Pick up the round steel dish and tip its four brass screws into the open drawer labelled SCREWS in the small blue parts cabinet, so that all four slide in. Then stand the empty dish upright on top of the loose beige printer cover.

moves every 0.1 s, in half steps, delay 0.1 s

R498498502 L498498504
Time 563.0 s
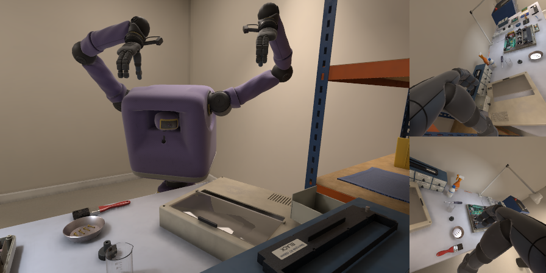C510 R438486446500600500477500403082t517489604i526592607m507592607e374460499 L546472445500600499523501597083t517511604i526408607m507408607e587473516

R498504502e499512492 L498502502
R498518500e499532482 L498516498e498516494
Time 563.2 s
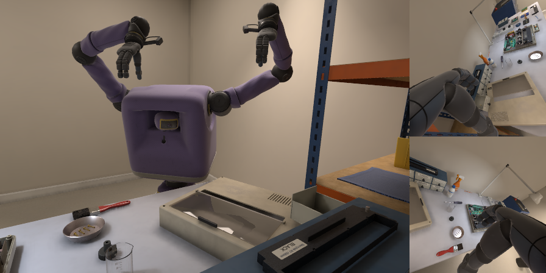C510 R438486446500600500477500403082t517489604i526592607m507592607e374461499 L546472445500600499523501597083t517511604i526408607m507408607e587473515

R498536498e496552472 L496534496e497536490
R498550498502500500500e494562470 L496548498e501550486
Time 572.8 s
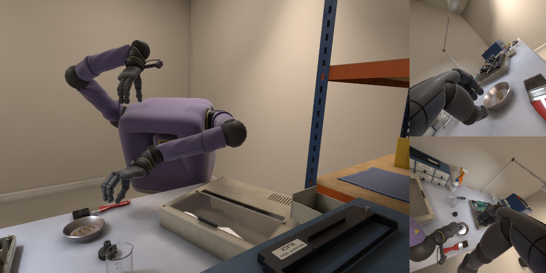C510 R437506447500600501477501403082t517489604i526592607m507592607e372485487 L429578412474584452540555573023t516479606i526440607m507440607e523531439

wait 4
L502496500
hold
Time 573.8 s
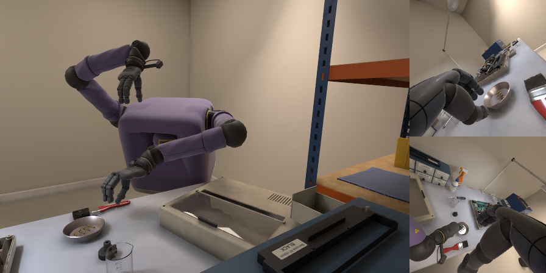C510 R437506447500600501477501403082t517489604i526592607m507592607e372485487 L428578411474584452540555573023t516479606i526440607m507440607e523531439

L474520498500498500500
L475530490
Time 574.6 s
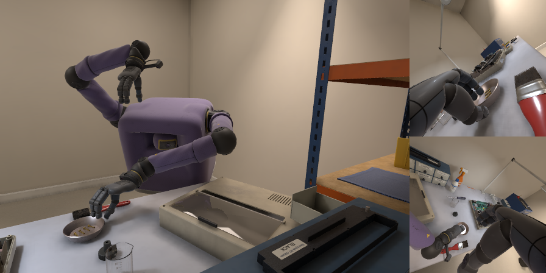C510 R437506447500600501477501403082t517489604i526592607m507592607e372485487 L421588407474584452540555574023t516479606i526440607m507440607e515538439

hold
L500498502
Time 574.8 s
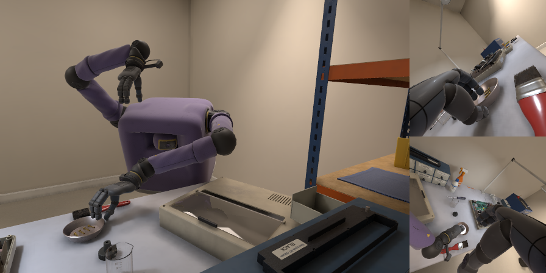C510 R437506447500600501477501403082t517489604i526592607m507592607e372485487 L421589407474584452540555574023t516479606i526440607m507440607e515538439

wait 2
L498502502t500494500i500505500m500505500
L496508500
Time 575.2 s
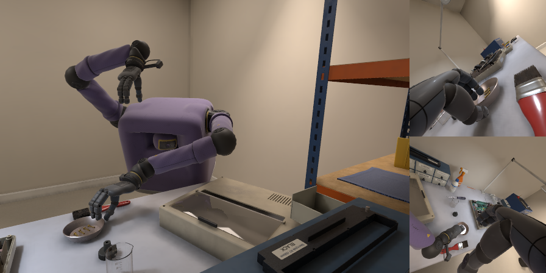C510 R437506447500600501477501403082t517489604i526592607m507592607e372485487 L421588407474584452540555574023t516479606i526441607m507441607e515539439

L496508498i500506500m500506500
L496506500t500495500i500506500m500506500
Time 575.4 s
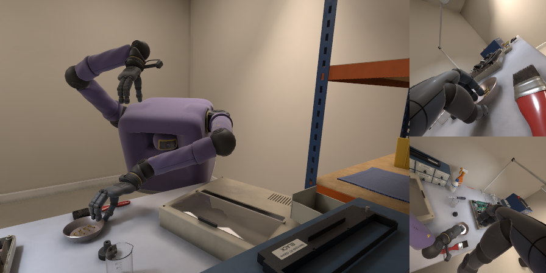C510 R437506447500600501477501403082t517489604i526592607m507592607e372485487 L421590406474584452540555574014t516475606i526445607m507445607e514540440

Lt500496500i500505500m500505500
Lt500496500i500506500m500506500
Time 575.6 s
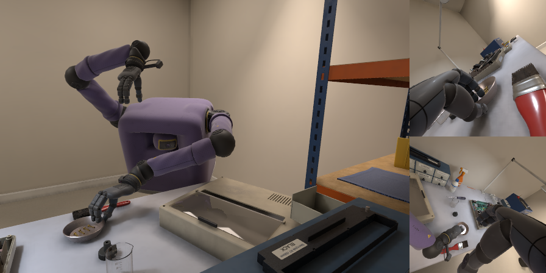C510 R437506447500600501477501403082t517489604i526592607m507592607e372485487 L420591406474584452540555574009t516472606i526448607m507448607e514540440

Lt500496500i500506500m500500499
Lt500496500i500506500m500499500
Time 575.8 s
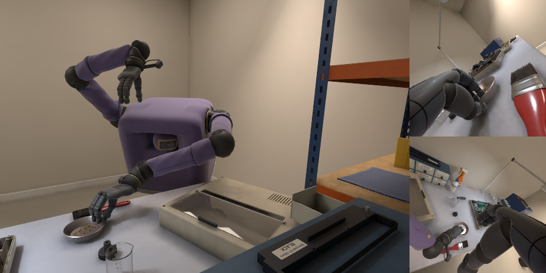C510 R437506447500600501477501403082t517489604i526592607m507592607e372485487 L420591406474584452540555574004t517470606i526451607m507451607e514540440

Lt500495500
Lt501491497i500507497m500504498
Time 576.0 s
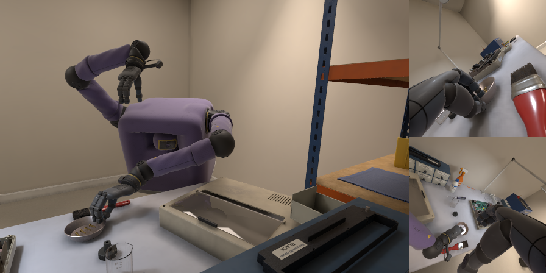C510 R437506447500600501477501403082t517489604i526592607m507592607e372485487 L420591406474584452540555574001t517468606i526451607m507451607e514540440

Lt503477489i500517491m500510495
L500496500t505466478i500525483m500515492
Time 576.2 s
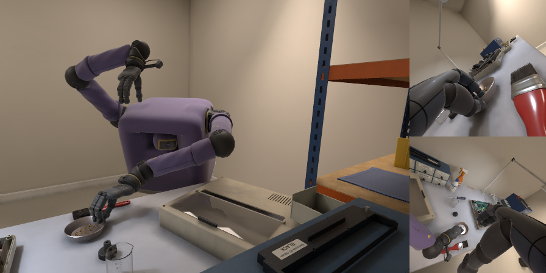C510 R437506447500600501477501403082t517489604i526592607m507592607e372485487 L420591406474584452540555574000t517466605i526453606m507453606e514540440

L500482502496500502500t506464475i500526481m500516491
L500464502490500505500t506464476i500527481m500516491
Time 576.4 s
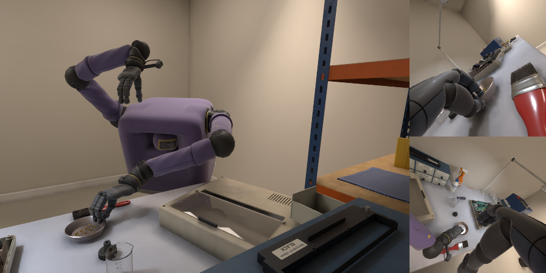C510 R437506446500600501477501403082t517489604i526592607m507592607e372485487 L420590406473583451539556573000t517465605i526453606m507453606e514540440

L502448502484500507500e506484500
L502442504481500509500e506482500
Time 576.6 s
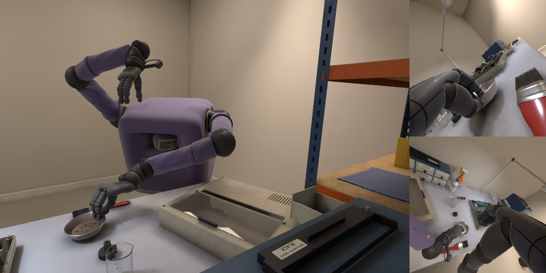C510 R437506446500600501477501403082t517489604i526592607m507592607e372485487 L421585406471580447538560570000t517465604i526453606m507453606e515538439

L500446504486500507500t507463475i500528480m500517491e504482500
L500458502t507461472i500529478m500518490e504484498
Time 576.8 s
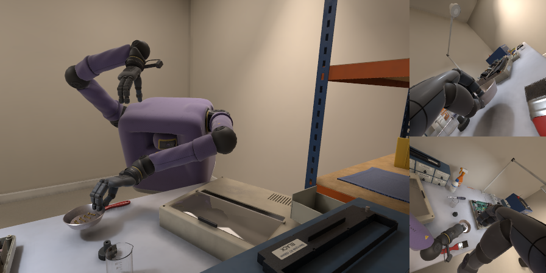C510 R437505447500600501477501403082t517489604i526592607m507592607e372485487 L421579407469576443536565567000t517465604i526453606m507453606e516536439

L500472500e502488498
Lm500518489
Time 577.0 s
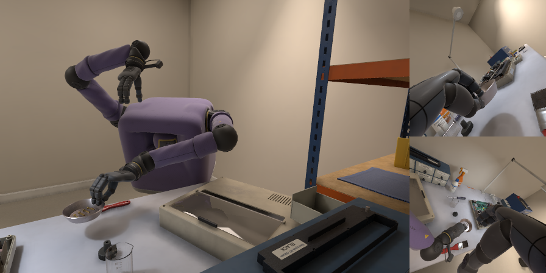C510 R437506446500600501477501403082t517489604i526592607m507592607e372485487 L421576406469576443536565567000t517465604i526453606m507453606e516535439

hold
hold
L505484490
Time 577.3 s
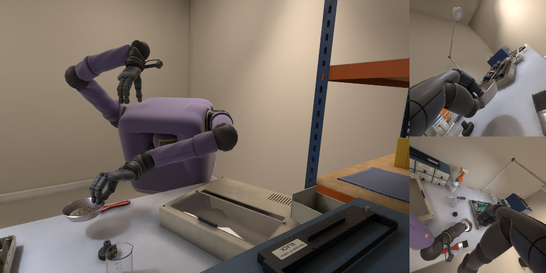C510 R437506447500600501477501403082t517489604i526592607m507592607e372485487 L421576406469576443536565567000t517465604i526453606m507453606e516534439

L514470477
L525456466
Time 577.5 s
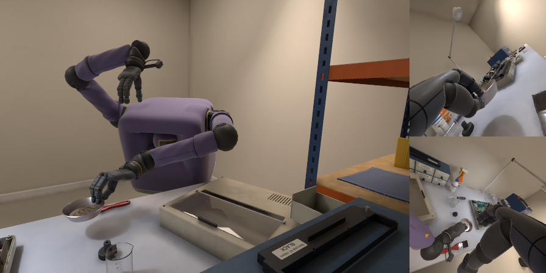C510 R437506447500600501477501403082t517489604i526592607m507592607e372485487 L421574404469576443536565567000t517465604i526453606m507453606e518533439

L535448461e540466503
L551440456e551460506
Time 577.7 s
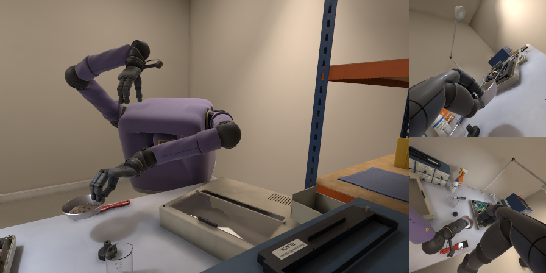C510 R437506447500600501477501403082t517489604i526592607m507592607e372485487 L424570400469576443536565567000t517465604i526453606m507453606e522529439

L565438457e563462509
L577442460498496502500e569468513
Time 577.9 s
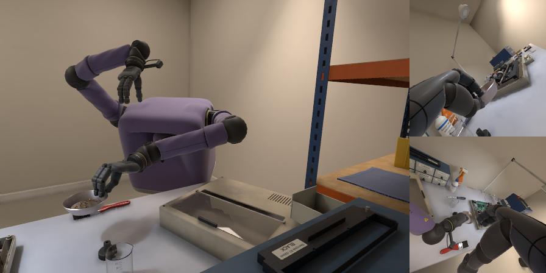C510 R437505447500600501477501403082t517489604i526592607m507592607e372485487 L430563395469576442536565567000t517465604i526453606m507453606e529525440

L584446466498492502500e567474517
L590450475500486500500e566474521
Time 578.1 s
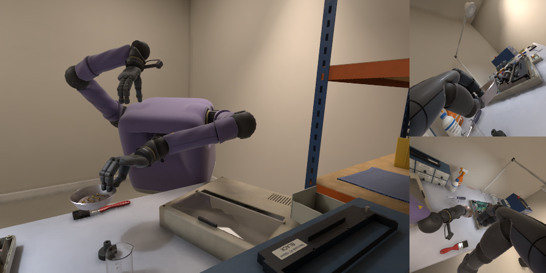C510 R437506446500600501477501403082t517489604i526592607m507592607e372485487 L439558391470575442535566567000t517465604i526453606m507453606e537521442

L593454481500480500500e562478523
L593462485500472500500e552484522
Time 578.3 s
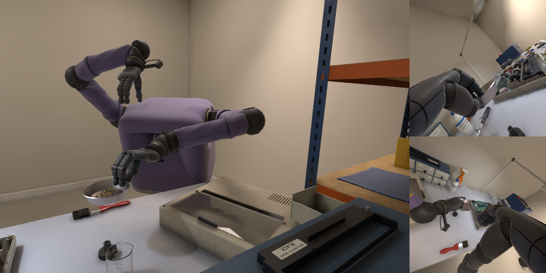C510 R437506447500600501477501403082t517489604i526592607m507592607e372485487 L449552388474576440531566569000t517465604i526453606m507453606e544519445

L593468489500466500500e544486521
L592472493500464498500e538488519
